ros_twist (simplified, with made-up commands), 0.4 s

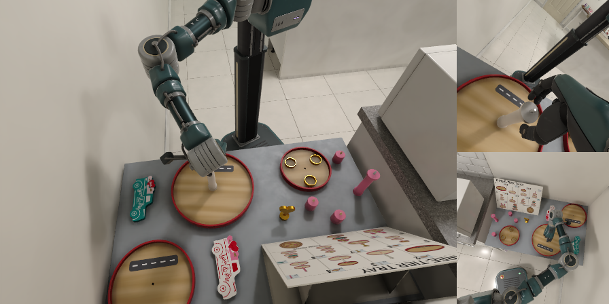R 393 -471 926, 0 0 -100, -88 48 0, 44, tips 15 17 124, 23 77 125, 7 76 126, -10 41 66, -21 39 60. Base. Camera 791 -610 1579, -51 27 -81, 50 87 -3

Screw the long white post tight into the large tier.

twist: {linear: {x: 0.000, y: 0.000, z: 0.000}, angular: {x: 0.00, y: 0.00, z: 0.00}}
gripper: {position: 0.036}
thumb: {thumb_x: 0.000, thumb_y: 0.013, thumb_z: 0.000}
index: {index_x: 0.000, index_y: -0.013, index_z: 0.000}
middle: {middle_x: 0.001, middle_y: -0.015, middle_z: 0.000}
ring: {ring_x: 0.000, ring_y: 0.000, ring_z: 0.000}
little: {little_x: 0.000, little_y: 0.000, little_z: 0.000}
cmd_vel: {linear: {x: 0.000, y: 0.000}, angular: {z: 0.000}}
